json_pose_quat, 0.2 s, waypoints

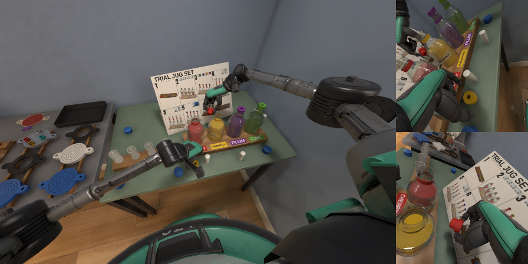R 588 -218 113, -11 9 -99, 47 88 2, 13, tips 16 28 124, 16 67 125, 7 45 63, -10 42 56, -22 42 51. L 365 -78 39, 1 0 -100, -63 78 0, 43, tips 15 -7 125, 15 -86 125, 7 -44 74, -10 -40 66, -21 -39 59. Base. Head -14 48. Camera 103 -19 571, 61 -17 -78, -24 -97 2
{"right": {"position": [0.588, -0.218, 0.113], "rotation": [0.065, -0.240, -0.968, -0.029], "gripper": 0.013, "thumb": [0.016, 0.028, 0.124], "index": [0.016, 0.067, 0.125], "middle": [0.007, 0.045, 0.063], "ring": [-0.010, 0.042, 0.056], "little": [-0.022, 0.042, 0.051]}, "left": {"position": [0.365, -0.078, 0.039], "rotation": [0.005, -0.334, 0.943, 0.000], "gripper": 0.043, "thumb": [0.015, -0.007, 0.125], "index": [0.015, -0.086, 0.125], "middle": [0.007, -0.044, 0.074], "ring": [-0.010, -0.040, 0.066], "little": [-0.021, -0.039, 0.059]}, "base": [0.000, 0.000, 0.000], "head": [-0.248, 0.831]}

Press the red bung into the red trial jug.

{"right": {"position": [0.588, -0.212, 0.149], "rotation": [0.002, -0.193, -0.980, -0.038], "gripper": 0.000, "thumb": [0.020, 0.059, 0.111], "index": [0.020, 0.035, 0.111], "ring": [-0.011, 0.042, 0.056], "little": [-0.022, 0.041, 0.051]}, "left": {"gripper": 0.044, "thumb": [0.016, -0.007, 0.124], "index": [0.015, -0.087, 0.125]}, "head": [-0.246, 0.831]}
